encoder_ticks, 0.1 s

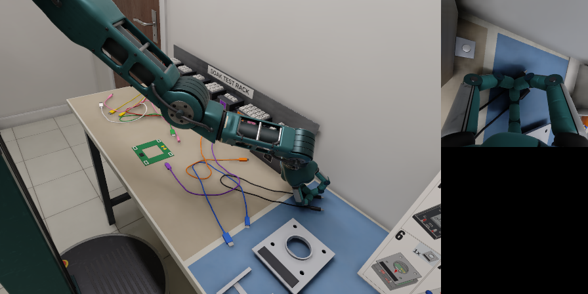R joints 47 43 40 36 -75 40, 547 -407 10, 41 -41 -82, -32 -90 29, 1, tips 0 -9 136, 6 3 134, -9 5 136. Torso joints 678. Base. Camera -30 -603 554, 56 57 -60, 76 -64 9
2585,2536,2504,2454,1192,2502,1,0,-9,136,6,3,134,-9,5,136,678,0,0,2048

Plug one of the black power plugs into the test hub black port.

2592,2509,2588,2448,1143,2529,0,0,-3,132,2,1,131,-1,1,130,678,0,0,2048
